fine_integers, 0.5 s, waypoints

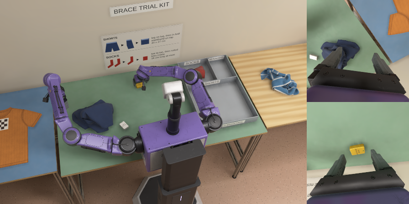R 636 14 67, 38 1 -93, -4 100 0, 76. L 493 550 222, 0 0 -100, 82 58 0, 92. Base. Camera -767 381 1770, 57 -19 -80, -30 -95 1
63643,1356,6669,-541,27542,69,7599,49255,54973,22248,-14452,-27890,12,9199,0,0,0

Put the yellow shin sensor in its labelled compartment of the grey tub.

65429,1060,1986,-535,27608,145,7600,49269,54972,22240,-14450,-27889,12,9199,10,0,0
